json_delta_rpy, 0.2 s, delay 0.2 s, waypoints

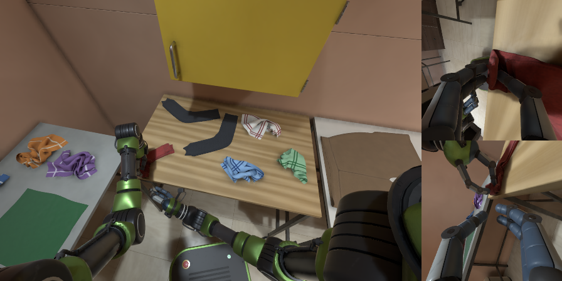R 423 194 806, 71 69 -14, 24 -43 -87, 14, tips 0 -16 146, 12 15 147, -12 16 146. L 531 264 808, -49 18 -85, 80 -30 -53, 15, tips 0 16 145, 12 -16 146, -12 -16 147. Base. Head -9 54. Camera 104 -10 1595, 57 -9 -81, -15 -99 0

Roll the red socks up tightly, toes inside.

{"right": {"position": {"x": -0.4, "y": 0.6, "z": 0.4}, "thumb": {"thumb_x": 0.0, "thumb_y": 0.1, "thumb_z": 0.5}, "index": {"index_x": 0.0, "index_y": 1.1, "index_z": 0.5}, "middle": {"middle_x": 0.0, "middle_y": -0.3, "middle_z": -0.1}}, "left": {"position": {"x": 6.1, "y": -2.9, "z": 3.5}, "rotation": {"roll": 0.2, "pitch": 0.6, "yaw": -0.1}, "grip": 0.20, "thumb": {"thumb_x": 0.0, "thumb_y": 8.9, "thumb_z": 1.1}, "index": {"index_x": 0.0, "index_y": -1.7, "index_z": 0.0}, "middle": {"middle_x": 0.0, "middle_y": -0.9, "middle_z": 0.0}}, "base": {"forward": -0.1, "left": -0.2, "turn_left": 0.0}, "head": {"pan": 0.0, "tilt": -0.1}}
